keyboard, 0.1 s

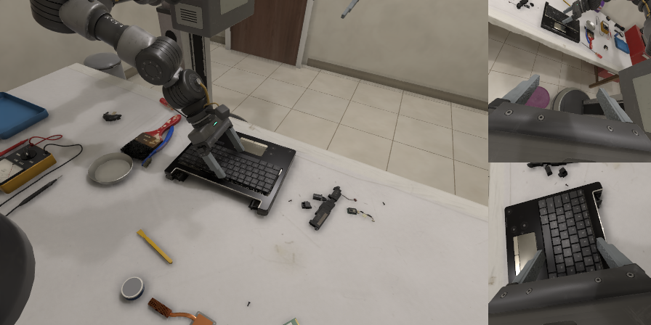R -16 488 506, 52 82 -25, -42 -1 -91, 99. L 300 245 1026, -57 62 -53, -80 -30 52, 110. Camera 535, 3 70 71, 100 -4 0

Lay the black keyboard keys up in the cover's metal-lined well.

R> f1 x10
